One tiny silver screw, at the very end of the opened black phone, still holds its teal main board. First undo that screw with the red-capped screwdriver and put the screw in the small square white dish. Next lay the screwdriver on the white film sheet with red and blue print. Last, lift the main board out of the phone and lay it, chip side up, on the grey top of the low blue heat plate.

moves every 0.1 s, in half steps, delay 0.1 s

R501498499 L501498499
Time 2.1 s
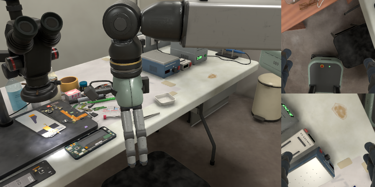C527 R565581544500600500520500402126t500425646i512574647m488574647e577521522 L493580357500600500479500598126t500575645i512426647m488426647e518520355

hold
hold
hold
L499500499
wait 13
R497498497t500501500i500499500m500499500 Lt500499500i500501500m500501500
R492498490500502500500t500512500i500488500m500488500 L501498501503498503500t500488500i500512500m500512500
R485500478500504500500 L500496506509496508500
R469504456500510500500t500511499i500489499m500489499 L501494511516492515500t500489500i500511500m500511500
R453506436500516500500t500507499i500490499m500490499 L499494516522488523500t500493499i500511499m500511499
R436510416500520500500t500506500i500489500m500489500 L501494523531484531500t500494500i500511500m500511500
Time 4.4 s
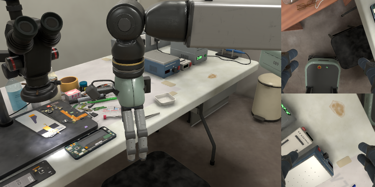C527 R562582541500600500518500402108t500437646i512561647m488561647e576521520 L493580358496600504477495597109t500563646i512438647m488438647e521520353

R427510405500524500500t500506500i500488500m500488500 L501494528539480535500t500494500i500511500m500511500
R421512396500524500500t500506500i500488499m500488499 L502492531543480536500t500494500i500512499m500512499
R419512395500526500500t500507500i500488495m500488495 L500492533546480536500t500493500i500512496m500512496
R421514394500526500500t500508500i500488490m500488490 L500494533549480536500t500492500i500512491m500512491
R421514394499526501500t500509500i500487485m500487485 L500494533550480534500t500491500i500514485m500514485
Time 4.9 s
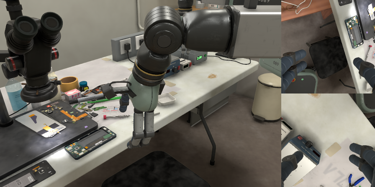C527 R547584520501600500500500400081t500446646i512544645m488544645e563524502 L493578365469591529470462587082t500554646i512455645m488455645e536524347

R421514394499524501500t500509497i500489489m500489489 L500494533550482531500t500491497i500511488m500511488
R419512395499524501500t500509493i500490493m500490493 L499494534550484531500t500491493i500510492m500510492
R421512397499526501500t500509490i500497498m500497498 L499494534551486530500t500491490i500509497m500509497
R419514395499526501500t500512486i500496499m500496499 L499494534553486531500t500488486i500505499m500505499
R419514395500526500500t500511490i500497500m500497500 L499496534554488530500t500489490i500504500m500504500
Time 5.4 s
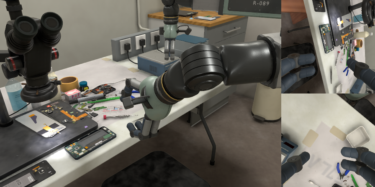C527 R529588497500600500481500402050t500460640i512528631m488528631e549526483 L492577374444564553474426561051t500540640i512473631m488473631e551536342

R419514395500524500500t500509494 L499496534555488528500t500491494
R421512397500526500500t500503501i500498500m500498500 L499496534555492528500t500494498
R422512395499526501500t500503501i500493497m500493497 L499496534554492527500t500495499
R422512395499526501500t500502500i500500499m500500499 L497496530551494524500t500502501i500503499m500503499
R419514395499524501500i500501500m500501500 L496496526544496520500t500497500i500501500m500501500
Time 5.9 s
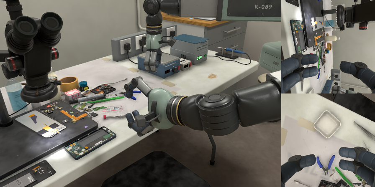C527 R511591474501600501462501408035t500472631i512524630m488524630e534529465 L491575382430525567489404524033t500527629i512477631m488477631e558553342

R419514395499524501500 L497496519533498517500
R419514395499526501500 L498496511522500512500
R422514395499526501500 L500496506i500499500m500499500
R422512395500526500500
R421512396500526500500 L501496501503500500500
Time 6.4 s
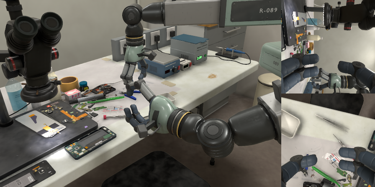C527 R493595451500600500444500417034t500474630i512525630m488525630e518532447 L490575386427501568500400501030t500524629i512478630m488478630e558565344

R421512396499524501500
R427512405499522501500 L500498500
R438510417499520501500
R454508437499516501500
R470504459499510501500
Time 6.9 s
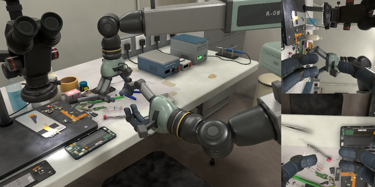C527 R476598429500600500430500428034t500474630i512525630m488525630e501535429 L490574386427500568500400500030t500524629i512477630m488477630e558565344

R485502478
hold
R500498497500500500500
hold
hold
hold
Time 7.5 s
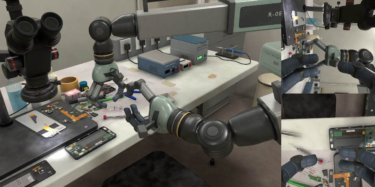C527 R472598423500600500427500431034t500474630i512525630m488525630e497535424 L490574386427500568500400500030t500524629i512477630m488477630e558565344

hold
R501496501 L500496500
hold
hold
R500498500
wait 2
R500502500 L501502499
R500514500e500516500 L501514499e500516500
R500532500e500534500 L501532499e500534500
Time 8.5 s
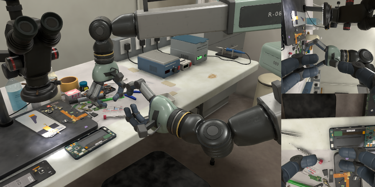C527 R472599424500600500427500431034t500474630i512525630m488525630e497535424 L490574386427500568500400500030t500524629i512477630m488477630e558565344

R500550500e500552500 L500550500e500552500
R500560500e500560500 L500560500e499560501
R501564499e500564500 L500564500e499564501
R501560499e501562499 L501562501e499560499
R501554499e501556499 L501556501e500556500
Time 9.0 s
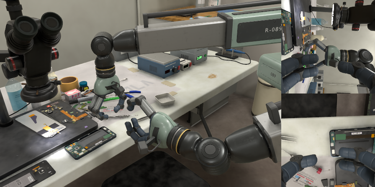C527 R472611424500600500427500431034t500474630i512525630m488525630e497546424 L490587386427500568500400500030t500524629i512477630m488477630e558576344

R500546500e500548500 L503546500e500548500
R500534500e500538500 L501534499e501538499
hold
hold
L500498500
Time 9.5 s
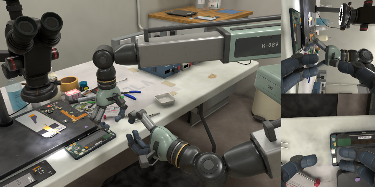C527 R472619424500600500427500431034t500474630i512525630m488525630e497556424 L491595386427500569500400500030t500524629i512477630m488477630e558586344

hold
hold
hold
R496504499t500505499i500495500m500495500
R491510498t500502499i500499500m500499500
R484518497500498500500t500504499i500496500m500496500
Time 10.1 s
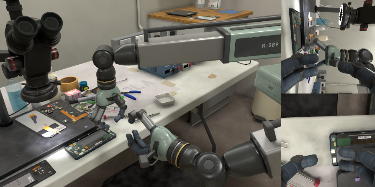C527 R472620424500600500427500431030t500476630i512523630m488523630e497556424 L491595386427500568500400500030t500524629i512477630m488477630e558586344

R481524494500496500500t500500499i500499500m500499500
R486526495t500502499i500498499m500498499
R491524498t500499500i500500501m500500501
R497518500t500501500i500498500m500498500
R500512500t500500501i500500501m500500501
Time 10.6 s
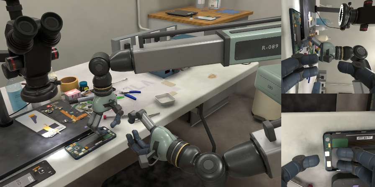C527 R469625423500600500428500430027t500477629i512521630m488521630e494561424 L491595386427500568500400500030t500524629i512477630m488477630e558586344

Rt500503499i500498499m500498499
Rt500505499i500497500m500497499
R501504501t500503499
Rt500503499i500497500m500497499
Rt500503499i500497500m500497499
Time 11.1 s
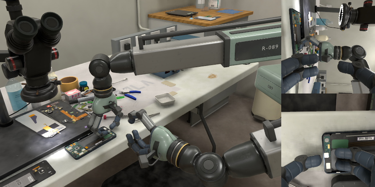C527 R469626423500600500428500430020t500481628i512518629m488518630e494562424 L491595386427500568500400500030t500524629i512477630m488477630e558586344

hold
Rt500503500i500498501m500497500
Rt500502500i500498501
Rt500502500i500498501m500498500
Rt500502500i500497501m500498500
Rt500502500m500497500
Rt500502500i500498501
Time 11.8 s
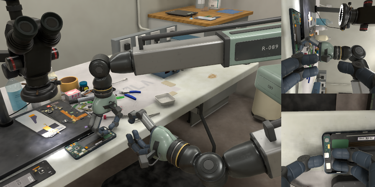C527 R469626423500600500428500430011t500485627i512514628m488514629e494562424 L491595386427500568500400500030t500524629i512477630m488477630e558586344

Rt500503499i500498500
Ri500498500m500498499
Rt500503499i500498500
Rm500498499
Rt500503499
Ri500497501m500497500
hold
R503502500i500497500
R506502503t500505498
R510502507501498499500
R518502510
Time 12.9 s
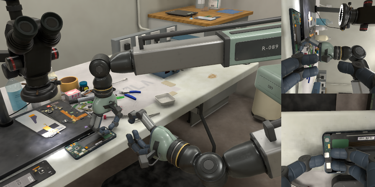C527 R469626423500600500428499430008t500486629i512511629m488511630e494562424 L491595386427500568500400500030t500524629i512477630m488477630e558586344

R523502516501496499500
R529502518500496500500
R531502520500494500500
R531502520i500495499m500496498
R526502518501496499500
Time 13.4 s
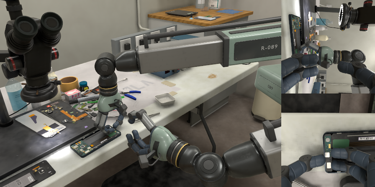C527 R473626426500600500430500428008t500487629i512512629m488512630e498562426 L491595386427500568500400500030t500524629i512477630m488477630e558586344

R522502517501496499500
R518502513
R513502509
hold
Rt500503498i500497499m500497499
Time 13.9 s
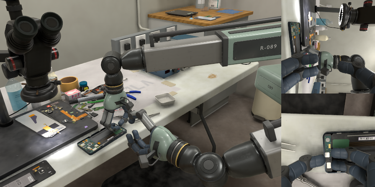C527 R477626429500600500432500427008t500487629i512512629m488512630e502562429 L491595386427500568500400500030t500524629i512477630m488477630e558586344

Rt500501500i500499500m500499500
Rt500499500i500501500m500501500
Rt500496500i500503500m500503500
Rt500494500i500505500m500506500
Rt500493500i500509501m500508500
Ri500510502m500507500
Ri500510503m500504500
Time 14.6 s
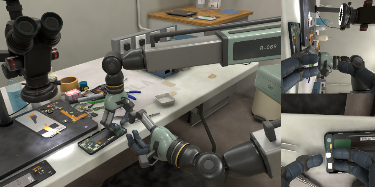C527 R478626429500600500432500427017t500482629i512515628m488517630e503562429 L491595386427500569500400500030t500524629i512477630m488477630e558586344

Ri500508504m500501501
Ri500507504
Ri500507504
hold
Rt500500501i500506505
Ri500506505
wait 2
R499496499i500506505
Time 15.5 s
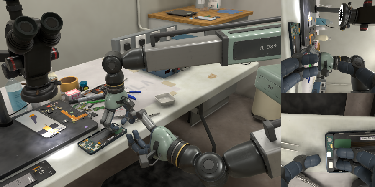C527 R478626429500600500432500427025t500479630i512521630m488520631e503562429 L491595386427500568500400500030t500524629i512477630m488477630e558586344

R500488500
R501476501501496501500
R503466506501488501500i500501501m500499500
R507466522500464503500t500502499i500494497m500498499
R514474542500438503500t500504498i500492495m500496498
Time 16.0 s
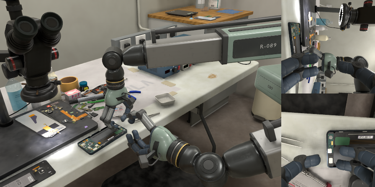C527 R478622430500600500436500424027t500479630i512526634m488520631e503559429 L490595386427500568500400500030t500524629i512477630m488477630e558586344

R517482556500418503500t500501499i500496497m500499499
R520488561502410504500t500501499i500497498m500498499
R519490557503416503500t500498501i500499500m500501501
R515492552503426503500
R510492536501444501500i500500501
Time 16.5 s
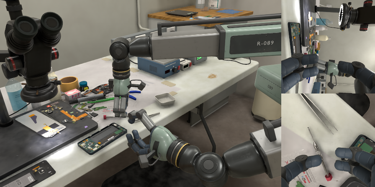C527 R482618442497600500490500400021t500481629i512519630m488518630e508556439 L491595386427500568500400500030t500524629i512477630m488477630e558586344

R507494525501462501500
Rm500501500
hold
R501498501500498500500
hold
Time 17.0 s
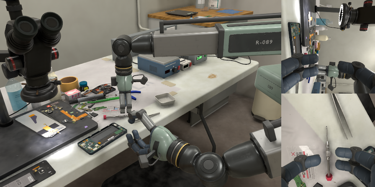C527 R483618446497600500512500401022t500480629i512519631m488519630e510555443 L491595386427500568500400500030t500524629i512477630m488477630e558586344

hold
R500512500t500501500i500499500
R500526500500502500500m500499500
R500534500
R500534500
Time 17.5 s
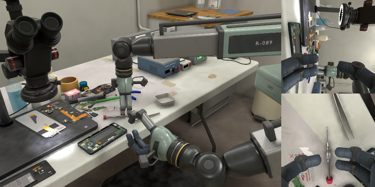C527 R483621446497600500512500401021t500480629i512519631m488519630e510557443 L491595386427500568500400500030t500524629i512477630m488477630e558586344

R500528500
R500522500
R501516499
R500508500
R500504500
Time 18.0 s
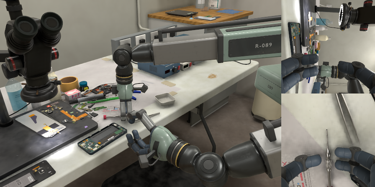C527 R483626446497600500512500401021t500481629i512518631m488518630e510562443 L491595386427500568500400500030t500524629i512477630m488477630e558586344

hold
Rt500504500i500495500m500495500
hold
Rt500504500i500495500m500495500
Rt500503500i500495500m500495500
